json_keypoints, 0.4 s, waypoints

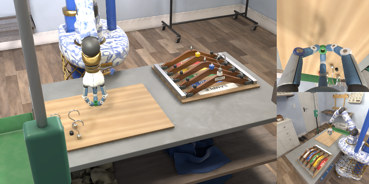R 509 -88 67, 0 0 -100, 97 -23 0, 18, tips 0 -17 146, 15 9 146, -14 8 146. Base. Camera 1873 -360 921, -82 28 -51, 33 94 -2
{"arm": {"points": [508.8, -88.5, 186.5, 490.5, -83.9, 66.5, 527.3, -92.8, 66.5], "thumb": [0.0, -17.4, 146.3], "index": [15.0, 8.6, 146.0], "middle": [-13.9, 8.4, 145.8]}, "base": [0.0, 0.0, 0.000]}

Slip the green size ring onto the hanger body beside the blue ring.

{"arm": {"points": [478.9, 52.1, 210.5, 466.2, 53.2, 90.6, 489.6, 52.0, 90.4], "thumb": [0.0, -9.1, 142.9], "index": [5.0, 2.6, 141.0], "middle": [-4.9, 2.4, 140.9]}, "base": [-0.1, 0.1, 0.000]}
